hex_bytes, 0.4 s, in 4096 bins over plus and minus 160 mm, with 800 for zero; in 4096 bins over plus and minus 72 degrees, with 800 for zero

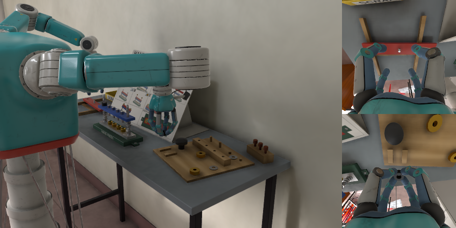R -28 417 1058, 0 100 1, -29 1 -96, 15, tips 0 -14 122, 14 0 122, 0 14 123, -15 0 122. L -364 419 1585, 0 100 0, 98 0 -21, 70, tips 0 42 124, 42 0 123, 0 -42 123, -42 0 124. Base. Camera 506, 0 32 95, 100 1 0

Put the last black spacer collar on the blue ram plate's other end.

4926315A980080478CFFA800800800800800800800800800800800800800800800800800800713800800800800800800800800800800800800800800800
